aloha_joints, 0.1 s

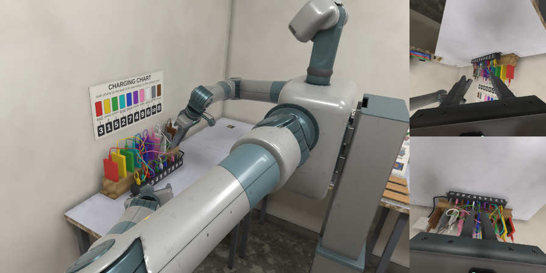R joints 79 28 -84 125 -125 99 -87, 573 -71 210, 46 0 -89, 0 100 0, 18. L joints 61 85 -99 137 -129 0 26, 438 218 191, 48 -79 -39, 75 60 -28, 69. Torso joints 764. Base. Camera -48 805 733, 44 -80 -41, -86 -50 6
[1.059, 1.481, -1.724, 2.386, -2.257, 0.001, 0.445, 0.54, 1.376, 0.481, -1.461, 2.189, -2.187, 1.730, -1.520, 0.14, 0.764, 0.000, 0.000, 0.000]

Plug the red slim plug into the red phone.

[1.064, 1.482, -1.730, 2.385, -2.257, -0.001, 0.445, 0.54, 1.306, 0.592, -1.531, 2.279, -2.349, 1.681, -1.516, 0.14, 0.764, 0.000, 0.000, 0.000]
